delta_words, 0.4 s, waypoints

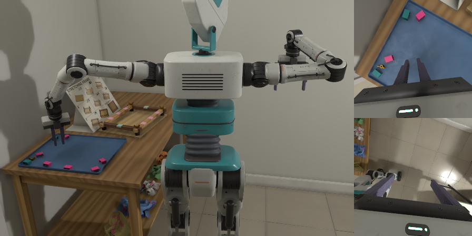R 558 546 1722, 0 100 0, 99 0 -10, 128. L -636 789 1656, -12 96 26, 90 -1 43, 27. Base. Camera 1623, -1 38 93, 100 3 0

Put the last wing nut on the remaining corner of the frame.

R right 0 L left 76 down 7 near 38 ccw 28
